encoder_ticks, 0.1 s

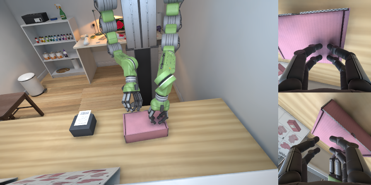R joints -21 -28 32 95 2 -72 -88, 505 -104 141, 67 -3 -75, -49 73 -47, 26, tips 18 -21 146, 18 21 147, -18 21 147, -18 -21 147. L joints -16 6 52 28 37 -95 -46, 559 20 94, 8 -17 -98, 0 99 -17, 11, tips 19 13 146, 18 -14 146, -18 -14 146, -18 14 146. Torso joints 780. Base. Camera 1017 -51 683, -77 -1 -64, 6 99 -9
1807,1729,2417,3131,2074,1224,1052,26,18,-21,146,18,21,147,-18,21,147,-18,-21,147,1861,2115,2634,2372,2463,972,1528,11,19,13,146,18,-14,146,-18,-14,146,-18,14,146,780,0,0,2048

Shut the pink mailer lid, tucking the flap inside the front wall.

1939,1750,2450,3110,2216,1176,1132,27,18,-21,146,18,21,147,-18,22,147,-18,-22,147,1863,2111,2638,2374,2470,972,1523,15,18,16,148,18,-14,146,-18,-14,146,-18,14,147,779,0,0,2048
